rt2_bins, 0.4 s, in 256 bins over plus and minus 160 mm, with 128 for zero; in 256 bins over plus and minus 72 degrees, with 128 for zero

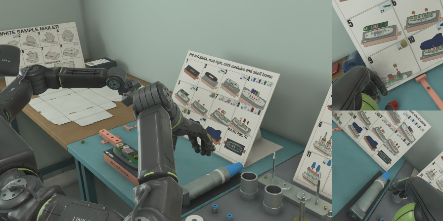R 410 -274 153, 0 1 -100, 98 18 1, 96, tips 15 -12 123, 21 106 124, 4 106 125, -13 107 122, -28 104 102. L 621 169 31, 0 -26 -96, -100 0 0, 8, tips 17 -30 107, 18 -63 108, 6 -43 74, -10 -40 66, -22 -39 59. Base. Camera -93 -928 641, 53 75 -40, 80 -59 -6

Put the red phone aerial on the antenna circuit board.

0 128 128 128 128 128 128 0 128 128 128 128 128 128 128 128 128 128 128 128 128 128 128 128 128 111 128 128 130 234 128 128 128 128 128 128 128 128 128 128 128 128 128 128 128 128 128 128
